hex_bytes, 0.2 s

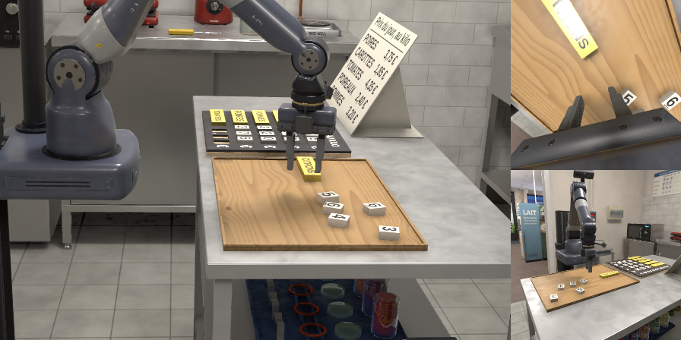R 120 527 1643, 0 100 1, 98 0 -20, 46. Base. Camera 594, 1 31 95, 100 -4 0

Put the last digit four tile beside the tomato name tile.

6069448057E880284D954800800800
